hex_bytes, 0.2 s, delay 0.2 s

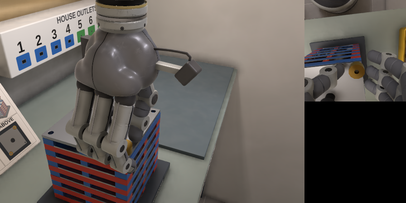R -33 261 319, 0 100 0, -51 0 -86, 39, tips 0 -32 176, 30 30 178, 0 30 178, -30 30 178. Base. Camera 462, 2 51 86, 100 -4 0

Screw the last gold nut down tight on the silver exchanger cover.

7F97F87FC8058182F1BDE800800800800800800800800800800800800800800800
